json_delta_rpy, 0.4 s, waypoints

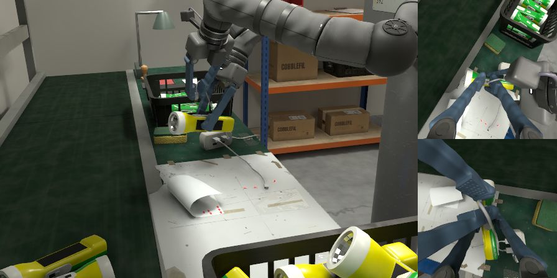R 628 116 109, 49 23 -84, 43 -90 0, 27. L 646 121 191, 22 -44 -87, -91 -42 -2, 10. Camera 739 1154 456, -11 -93 -35, -99 13 -3

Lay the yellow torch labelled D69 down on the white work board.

{"right": {"position": {"x": 20.7, "y": 23.1, "z": -27.8}, "rotation": {"roll": -1.8, "pitch": 4.2, "yaw": -8.3}, "grip": 0.00}, "left": {"position": {"x": 22.3, "y": 21.8, "z": -35.0}, "rotation": {"roll": -0.2, "pitch": 1.1, "yaw": -7.9}, "grip": 0.00}}
